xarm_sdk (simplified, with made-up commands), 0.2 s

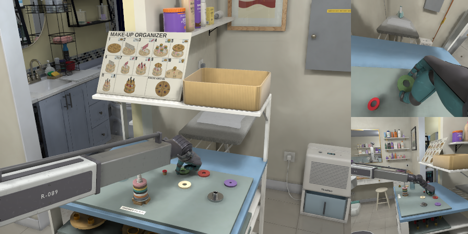R 925 -110 28, 12 40 -91, 94 -34 -3, 26, tips 16 14 122, 16 75 123, 7 36 86, -8 31 77, -18 32 70. Base. Camera -277 -718 775, 83 44 -35, 46 -89 -4
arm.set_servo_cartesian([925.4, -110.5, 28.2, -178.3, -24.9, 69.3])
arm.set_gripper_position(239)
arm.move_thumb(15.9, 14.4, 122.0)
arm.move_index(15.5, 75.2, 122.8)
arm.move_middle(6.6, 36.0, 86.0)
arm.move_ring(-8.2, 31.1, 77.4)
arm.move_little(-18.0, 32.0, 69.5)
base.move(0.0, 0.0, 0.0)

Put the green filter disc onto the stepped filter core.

arm.set_servo_cartesian([925.2, -110.3, 27.9, -178.3, -24.9, 69.3])
arm.set_gripper_position(75)
arm.move_thumb(16.9, 38.7, 116.3)
arm.move_index(18.4, 50.5, 117.9)
arm.move_middle(6.6, 33.8, 81.9)
arm.move_ring(-8.3, 30.5, 73.8)
arm.move_little(-16.1, 30.9, 65.4)
